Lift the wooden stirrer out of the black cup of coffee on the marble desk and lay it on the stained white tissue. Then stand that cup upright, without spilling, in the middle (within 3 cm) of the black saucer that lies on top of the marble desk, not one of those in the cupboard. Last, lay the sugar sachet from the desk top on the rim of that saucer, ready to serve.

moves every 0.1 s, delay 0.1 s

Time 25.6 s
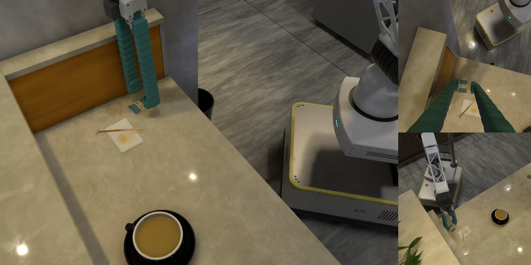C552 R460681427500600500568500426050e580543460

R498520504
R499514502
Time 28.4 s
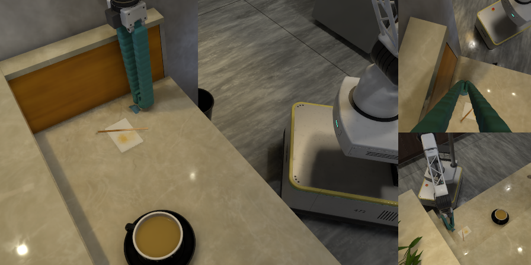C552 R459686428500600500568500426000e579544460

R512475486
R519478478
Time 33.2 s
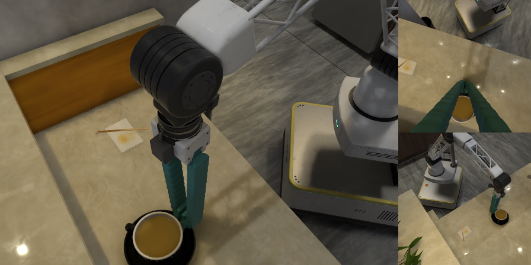C552 R494682335501600501571500430000e590552415

R500500500
hold
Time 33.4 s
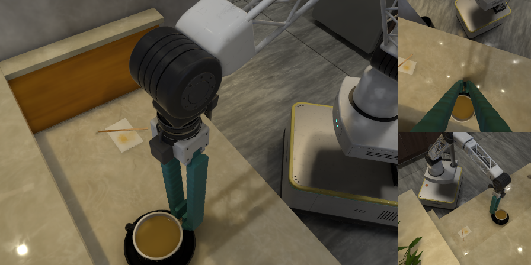C552 R494682334500600500571500430017e590552415

hold
hold
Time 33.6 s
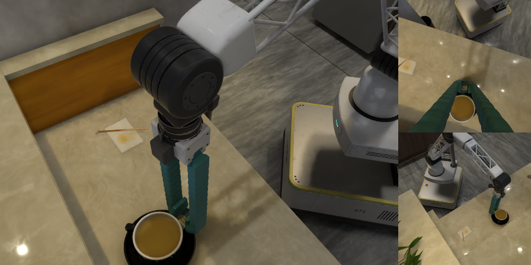C552 R494682334500600500571500430035e590552415

hold
hold
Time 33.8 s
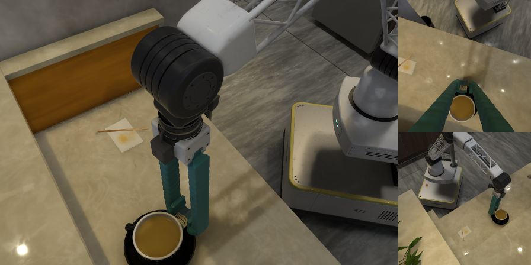C552 R494682334500600500571500430040e590552416

hold
hold
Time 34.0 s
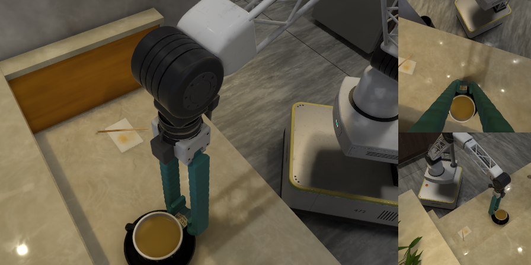C552 R494682334500600500571500430040e590552416

hold
hold
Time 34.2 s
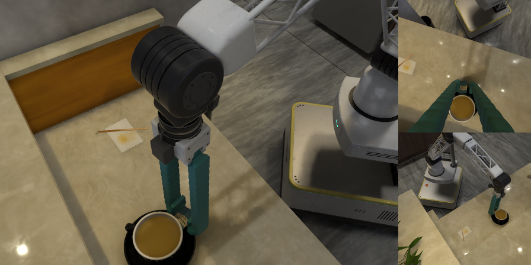C552 R494682334500600500571500430040e590552416

hold
R501494501500500500506
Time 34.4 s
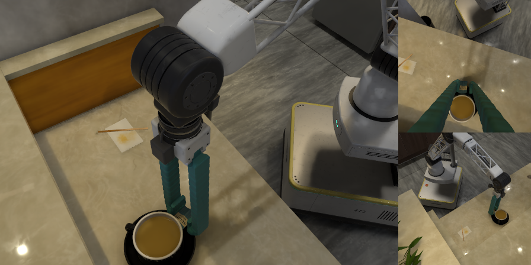C552 R494682334500600500571500430040e590552416

R502488503499500501519
R506479506496499503500
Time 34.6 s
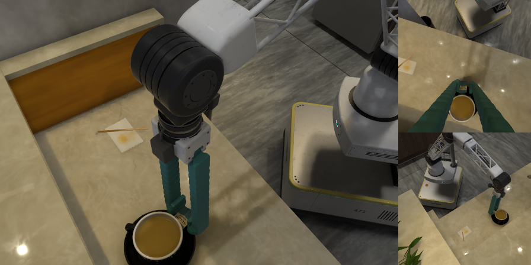C552 R494680335500600500571500430040e590552416

R509473509492499505527
R511473510489499508500
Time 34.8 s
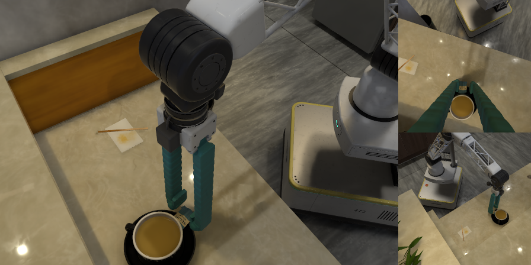C552 R496674336497600495572499430052e597545423

R510479510487499509522
R511482510487500510500
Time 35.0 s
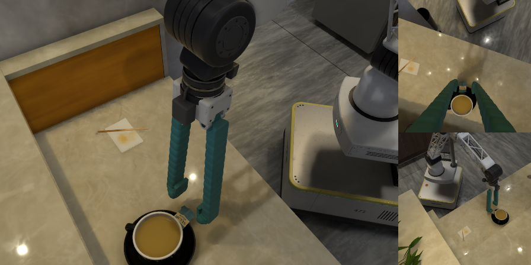C552 R497671338492599488572498431065e602541427

R511482512487500512511
R512482512487501513500
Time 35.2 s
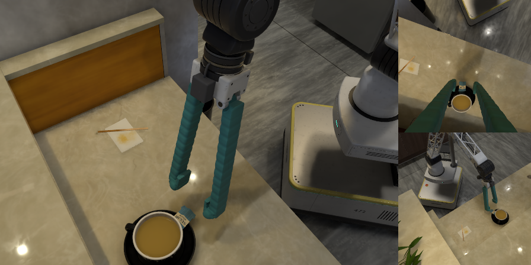C552 R499668340485596479572496431075e611534437

R513482512487501513509
R513482512488501514500
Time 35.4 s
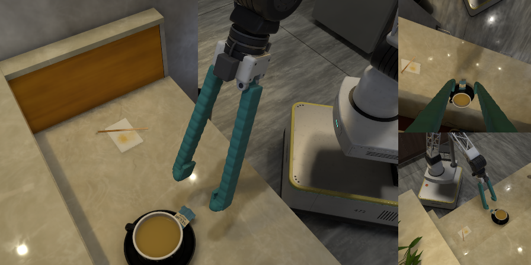C552 R502664343475592469572496431082e622527447

R512482512489501514505
R510485510492501512500
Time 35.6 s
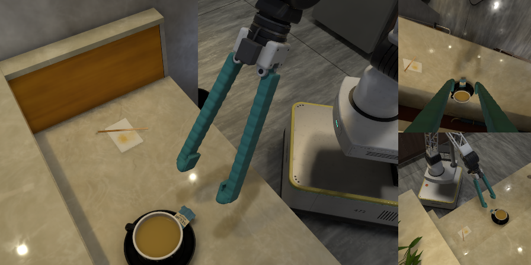C552 R505660345466586461572498431089e633522455

R506490507495501508500
R504495504498501504500
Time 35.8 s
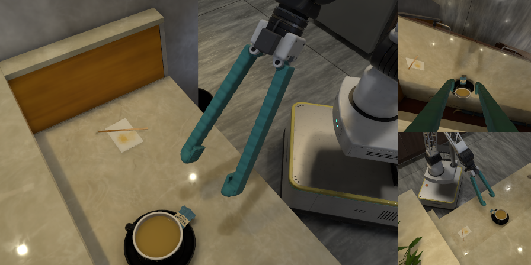C552 R507657347458579456572500430090e644519464

hold
hold
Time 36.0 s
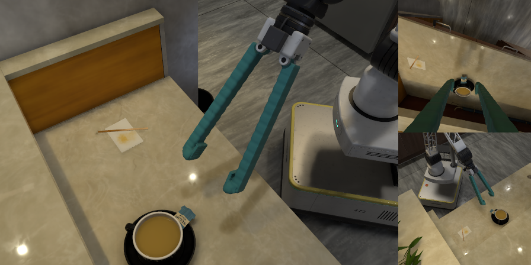C552 R507656348457579456571500430090e646519465

hold
hold
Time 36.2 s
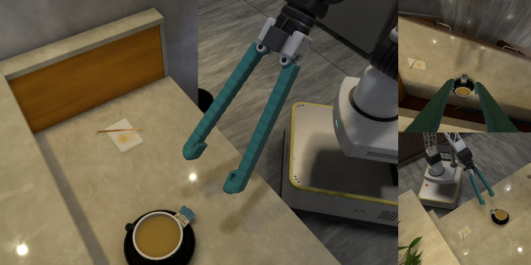C552 R507657348457579456571500430090e645519464

hold
hold
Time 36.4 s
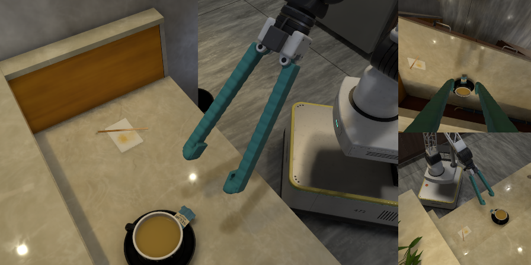C552 R507657348457579456571500430090e645519464

hold
hold
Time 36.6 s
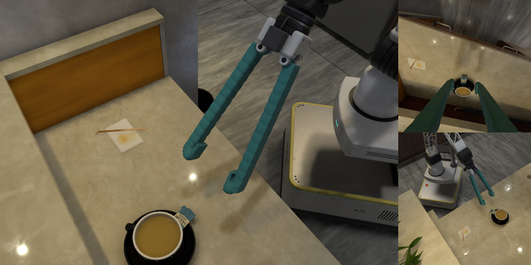C552 R507657348457579456571500430090e645519464

hold
hold
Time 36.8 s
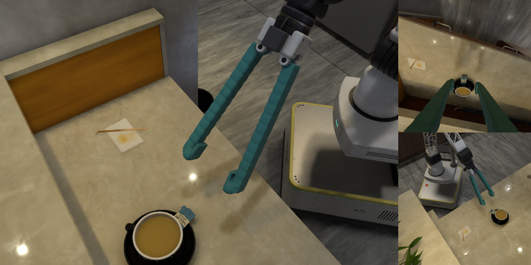C552 R507657348457579456571500430090e645519464

hold
hold
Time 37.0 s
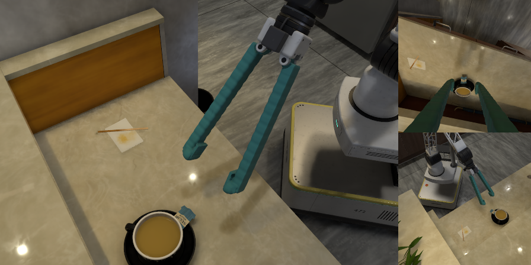C552 R507657348457579456571500430090e645519464

hold
hold
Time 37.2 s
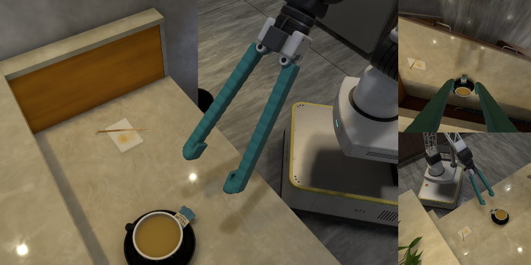C552 R507657348457579456571500430090e645519464

hold
hold
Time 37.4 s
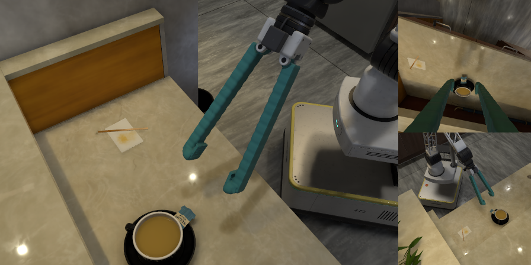C552 R507657348457579456571500430090e645519464

done
